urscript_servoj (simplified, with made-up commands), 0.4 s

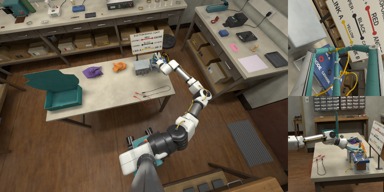R joints 57 64 -53 83 -133 29 -90, 811 -427 953, 91 0 -41, 20 -86 46, 9, tips 0 -8 199, 12 7 167, -9 8 201. Torso joints 318. Base. Camera 84 -32 1820, 37 -15 -92, -38 -93 0
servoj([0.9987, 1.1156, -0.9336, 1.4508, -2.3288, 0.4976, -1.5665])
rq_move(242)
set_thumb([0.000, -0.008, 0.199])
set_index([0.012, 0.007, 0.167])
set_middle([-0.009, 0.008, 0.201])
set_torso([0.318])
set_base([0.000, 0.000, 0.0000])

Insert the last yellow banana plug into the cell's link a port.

servoj([0.9335, 1.1180, -0.8848, 1.4822, -2.4538, 0.4499, -1.4673])
rq_move(255)
set_thumb([0.000, 0.002, 0.196])
set_middle([0.004, -0.008, 0.195])
